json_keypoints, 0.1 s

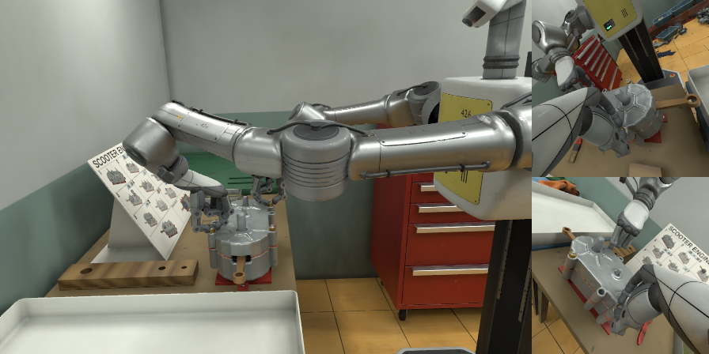R 555 -72 894, 0 0 -100, 95 32 0, 2, tips 18 38 122, 19 63 123, 7 48 72, -11 45 64. L 686 74 894, 0 0 -100, 86 51 0, 1, tips 18 -39 122, 19 -65 123, 7 -47 74, -11 -45 65. Base. Camera 546 822 1243, 2 -96 -30, -100 -1 -4
{"right": {"points": [555.0, -72.1, 1014.0, 544.8, -75.8, 894.0, 565.1, -68.8, 894.0], "thumb": [17.6, 37.8, 122.0], "index": [18.9, 62.9, 123.2], "middle": [7.4, 48.0, 72.0], "ring": [-10.7, 44.9, 63.6]}, "left": {"points": [685.3, 74.9, 1013.9, 694.8, 79.9, 893.9, 676.7, 69.1, 893.9], "thumb": [17.7, -39.0, 122.5], "index": [18.7, -65.4, 123.0], "middle": [6.5, -47.2, 73.8], "ring": [-10.6, -44.6, 65.5]}, "base": [0.0, 0.0, 0.000]}

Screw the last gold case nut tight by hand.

{"right": {"points": [555.4, -70.8, 1013.1, 544.9, -79.6, 893.2, 564.2, -63.8, 892.9], "thumb": [17.6, 34.8, 122.0], "index": [18.9, 65.9, 123.2], "middle": [7.4, 48.1, 71.6], "ring": [-10.8, 45.3, 63.8]}, "left": {"points": [684.2, 73.9, 1012.9, 692.7, 83.8, 893.0, 678.0, 65.4, 892.8], "thumb": [17.7, -37.0, 121.5], "index": [18.7, -68.4, 123.0], "ring": [-10.6, -44.6, 66.2]}, "base": [0.1, -0.1, 0.000]}
